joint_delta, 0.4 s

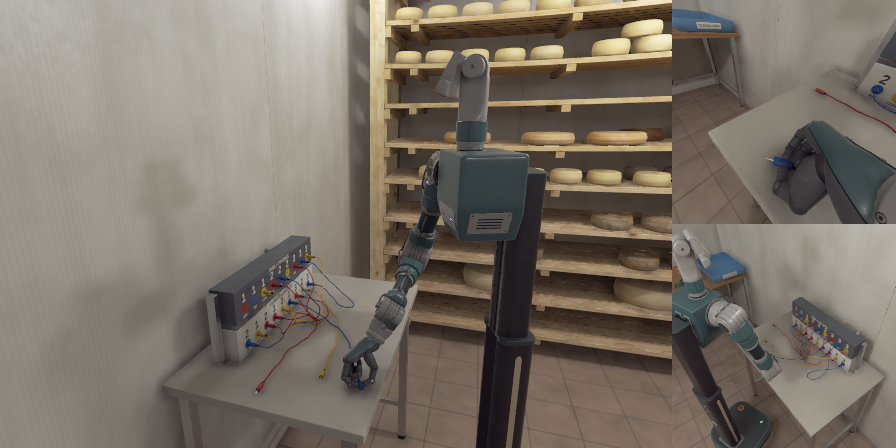R joints 9 23 -68 98 -13 -44 86, 350 109 10, -4 46 -89, 100 7 -1, 1, tips 18 34 106, 18 57 108, 7 44 64, -10 41 57, -22 41 52. Torso joints 866. Base. Camera 411 1027 733, -1 -96 -27, -100 1 -2

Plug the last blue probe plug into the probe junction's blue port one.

R465513576564483419557499t501503499i501496498m500501500r500502499l500500500 B500500500
